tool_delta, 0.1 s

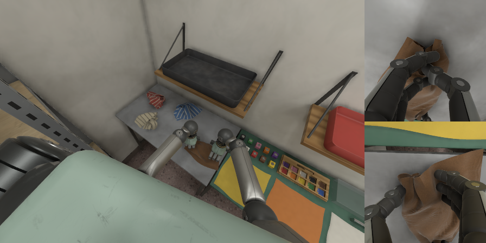R 216 823 324, -1 100 -3, -51 -3 -86, 49, tips 0 -41 145, 23 23 146, 0 25 147, -23 34 147. L 58 810 391, 6 100 8, 25 -9 96, 0, tips 0 3 142, 23 12 141, 0 -13 149, -23 9 141. Base. Head 23 54. Camera 842, 0 81 58, 100 0 0

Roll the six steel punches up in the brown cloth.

R500502501500500500484t500502500i500495500m500494500r500494500 L500500500t500484490i500501500m500521491r500500500 B500500500 E499500
